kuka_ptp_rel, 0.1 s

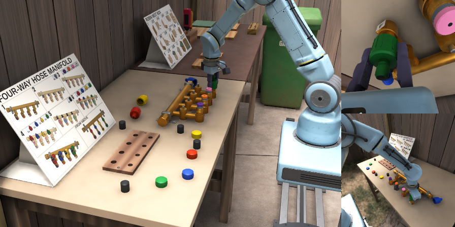R joints 17 31 -9 109 -5 46 -18, 499 -189 68, 0 -1 -100, 39 92 -1, 36. Torso joints 494. Camera 204 1311 662, 27 -86 -44, -95 -30 0

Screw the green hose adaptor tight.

PTP_REL {A1 -2.51, A2 0.69, A3 -3.63, A4 -0.73, A5 2.44, A6 0.79, A7 9.92}
GRIP(28.0)
